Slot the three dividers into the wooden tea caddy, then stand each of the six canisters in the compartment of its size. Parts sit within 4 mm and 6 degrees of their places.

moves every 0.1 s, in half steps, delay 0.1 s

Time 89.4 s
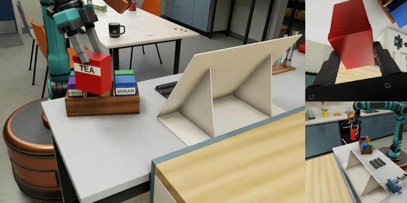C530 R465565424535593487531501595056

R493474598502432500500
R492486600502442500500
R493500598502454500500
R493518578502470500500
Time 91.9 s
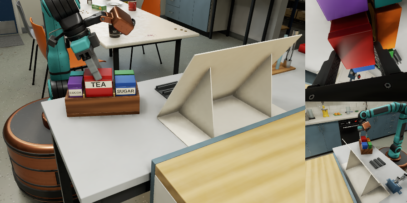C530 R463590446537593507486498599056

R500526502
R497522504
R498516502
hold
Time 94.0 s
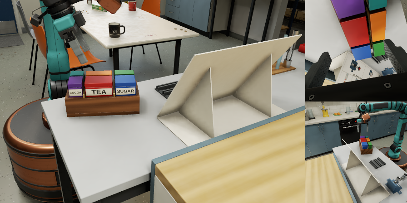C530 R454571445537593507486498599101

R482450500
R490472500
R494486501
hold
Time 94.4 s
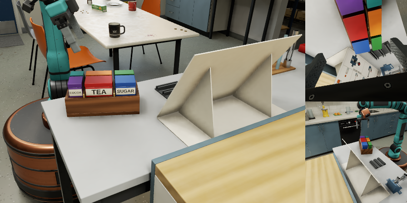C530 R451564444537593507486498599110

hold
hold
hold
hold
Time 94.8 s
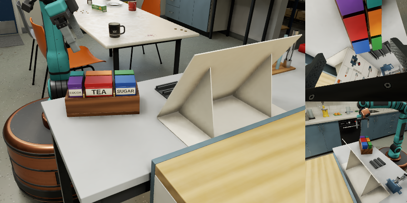C530 R451564444537593507486498599110

hold
hold
hold
hold
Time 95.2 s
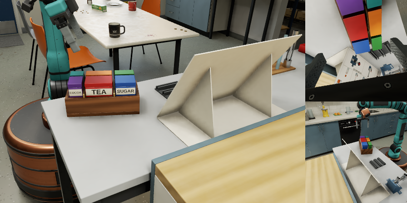C530 R451564444537593507486498599110

done
